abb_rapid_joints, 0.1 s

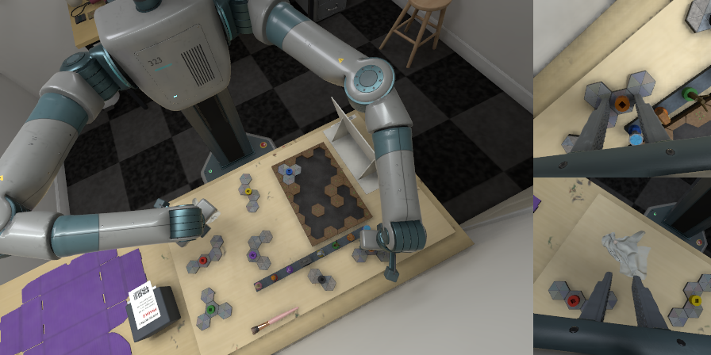R joints 103 31 -117 109 -70 81 46, 487 -178 956, -31 -15 -94, -42 91 0, 34. L joints 89 21 -117 47 108 -70 -7, 791 273 871, 0 0 -100, -51 -86 0, 42. Torso joints 743. Base. Camera 778 36 1700, -40 5 -91, 43 89 -14
T_ROB_R: MoveAbsJ [102.7,30.6,-116.8,108.7,-70.5,81.1,45.6], vmax, fine, tool0;
T_ROB_R: g_MoveTo 34.0;
T_ROB_L: MoveAbsJ [89.4,21.4,-116.8,47.4,108.5,-70.0,-7.4], vmax, fine, tool0;
T_ROB_L: g_MoveTo 42.2;
Set_torso [743.0];
Set_base [0.0,0.0,0.0];

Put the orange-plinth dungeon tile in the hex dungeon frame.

T_ROB_L: MoveAbsJ [89.2,21.2,-116.7,47.0,108.5,-70.1,-7.6], vmax, fine, tool0;
T_ROB_L: g_MoveTo 8.2;
Set_base [-0.1,0.2,0.0];
